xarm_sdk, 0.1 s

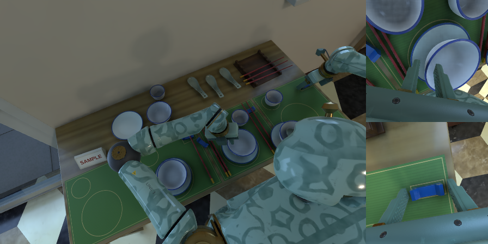R 513 -485 19, 24 1 -97, 1 -100 0, 69. L 407 1 67, -16 -27 -95, -48 -82 32, 26. Base. Camera 212 209 784, 44 -10 -89, -40 -91 -9
right.set_servo_cartesian([513.2, -484.9, 19.3, -179.8, -14.2, 0.6])
right.set_gripper_position(537)
left.set_servo_cartesian([407.1, 1.3, 66.7, 161.6, 0.1, -30.1])
left.set_gripper_position(200)
base.move(0.0, 0.0, 0.0)

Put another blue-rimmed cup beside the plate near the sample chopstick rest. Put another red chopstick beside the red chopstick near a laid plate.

right.set_servo_cartesian([513.2, -484.5, 26.8, -179.8, -14.2, 0.4])
left.set_servo_cartesian([408.4, 2.5, 71.2, 161.6, 0.1, -30.1])
base.move(0.0, 0.1, 0.0)
